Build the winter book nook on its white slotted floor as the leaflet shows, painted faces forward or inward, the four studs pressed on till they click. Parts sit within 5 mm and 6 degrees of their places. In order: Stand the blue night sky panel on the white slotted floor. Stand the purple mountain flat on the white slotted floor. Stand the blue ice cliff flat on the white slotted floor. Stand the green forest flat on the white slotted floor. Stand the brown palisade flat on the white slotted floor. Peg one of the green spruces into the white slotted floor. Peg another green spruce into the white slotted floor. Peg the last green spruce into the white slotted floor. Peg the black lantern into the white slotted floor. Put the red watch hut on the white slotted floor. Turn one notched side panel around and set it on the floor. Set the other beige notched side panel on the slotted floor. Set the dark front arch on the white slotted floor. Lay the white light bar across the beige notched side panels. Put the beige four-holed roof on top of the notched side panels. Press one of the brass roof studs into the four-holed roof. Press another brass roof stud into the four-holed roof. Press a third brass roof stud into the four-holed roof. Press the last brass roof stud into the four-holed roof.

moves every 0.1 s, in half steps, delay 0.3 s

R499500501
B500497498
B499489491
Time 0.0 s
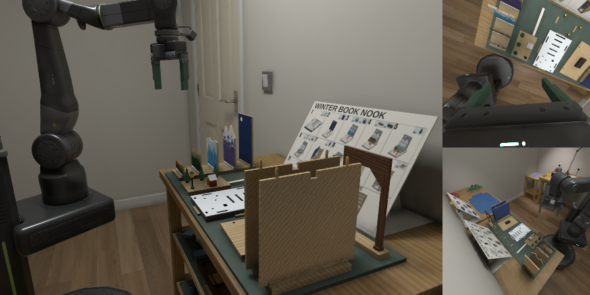C515 R463514482500600500576500435110e372452499

B497478482
R502500496 B496467474
B494457466
B493449460
B492442454
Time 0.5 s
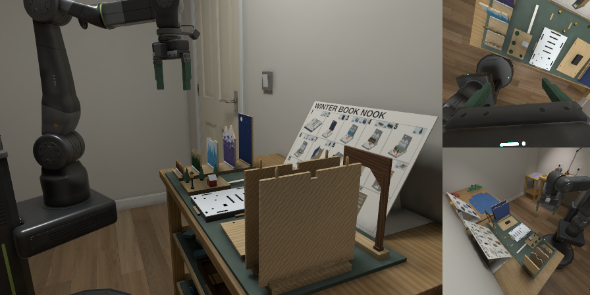C515 R466514473500600500573500432110e375452495

B491438450
B490435448
B490434448
B490435448
B491438450
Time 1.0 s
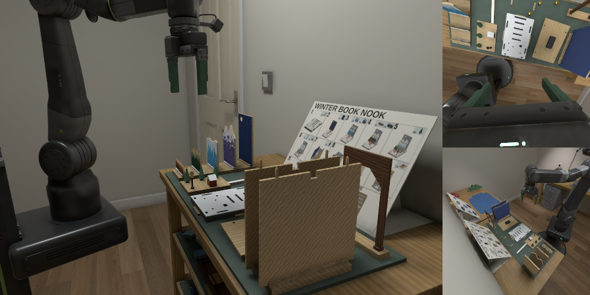C515 R482514431500600500561500421110e394452469

B492443454
B493449459
B494457466
B496467474
B497478482
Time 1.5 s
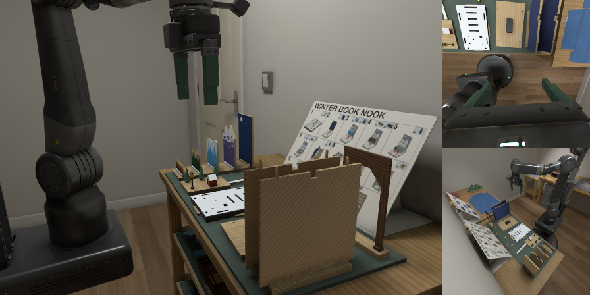C515 R490514381500600500545500411110e411452435

B499489490
hold
hold
hold
hold
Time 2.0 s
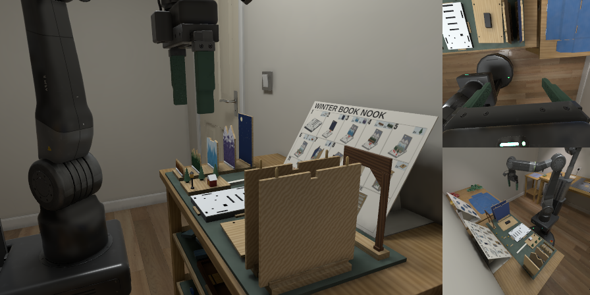C515 R490514361500600500539500408110e416452418

R500498500
R500490503e500490500
R498476504e499476501
R499460501e499464501
R499450501e500460500
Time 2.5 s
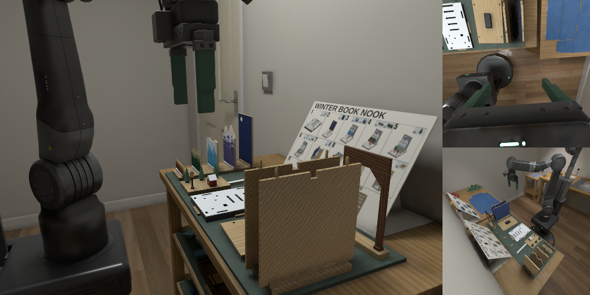C515 R491514362500600500539500408110e417452418

R499450501e500458500
R499454501e500458500
R499456501e500458500
R500458503e500458500
R500458503e500458500
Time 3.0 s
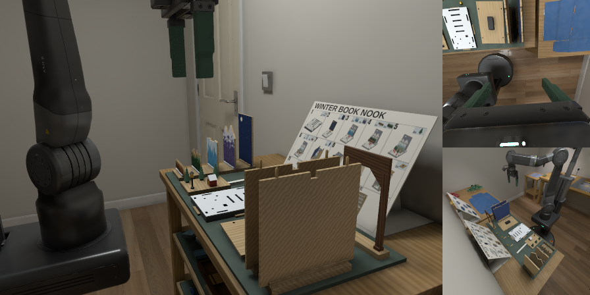C515 R491502362500600500539500408110e417443418

R499460501e500458500
R499464501e500458500
R499476501e500462500
hold
hold
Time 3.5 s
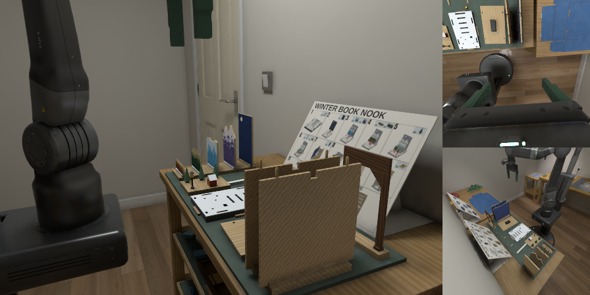C515 R491491362500600500539500408110e417431418

R500498503
hold
hold
R501502513500500500460
R503506530500500500460
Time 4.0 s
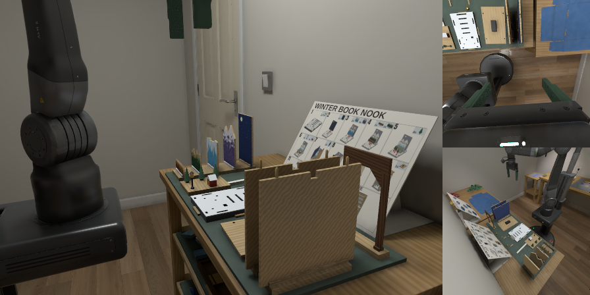C515 R491489362500600500539500408110e417427418

R510512557500504500460
R512518580500508500460
R514524597500514500460
R517526602500518500460
R518526607501524499468
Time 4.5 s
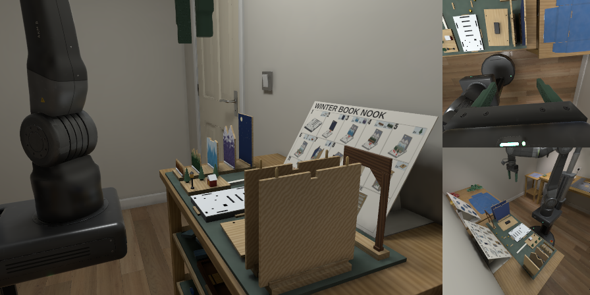C515 R492491370500600500537500407076e415426419

R518526607501530499500
R518526607501532499500
R518526607501532499500
R518528607501530499500
R518528607501530501500
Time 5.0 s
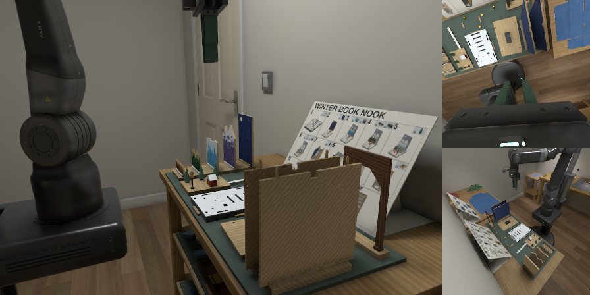C515 R497498398500600500516500401026e409426422

R520526605503532500500
R520526605501532499500
R518528607501532499500
R518528607501532499500
R520528605503532500500
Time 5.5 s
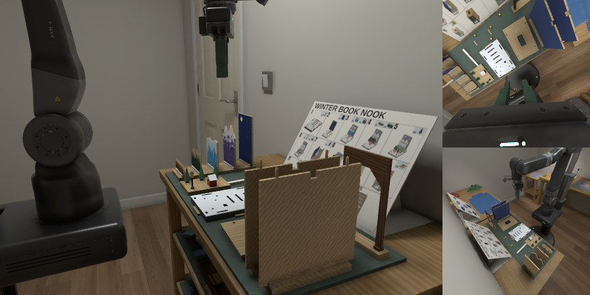C515 R502506427500600500487500401026e411426422

R520528605503532500500
R520528605501532499500
R518526607500532500500
R520526605501532501500
R520528605503532500500
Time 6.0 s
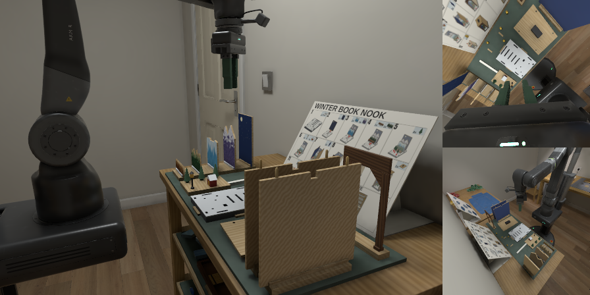C515 R507513455500600500458500409026e421427428

R520528605501532499500
R520526605501530499500
R520526605501530499500
R519528604501532499500
R519528604503532500500
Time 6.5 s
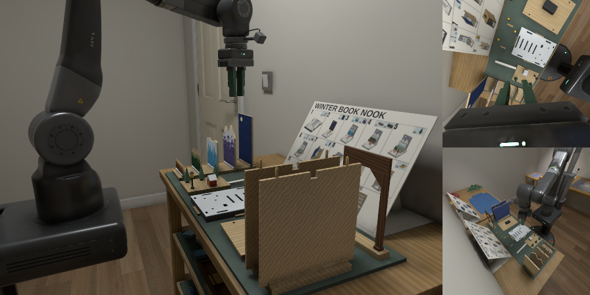C515 R511521484500600499433499425026e433431441

R519528604503532500500
R519528604501530499500
R519528604501528499500
R519528598501522499500
R518528588501516499500
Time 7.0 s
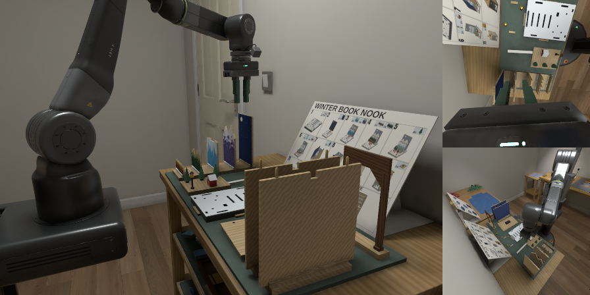C515 R516529512500600499415499448026e444439459

R512526571503510500500
R509522553
R506516533500502500500
R502512520
R501506510
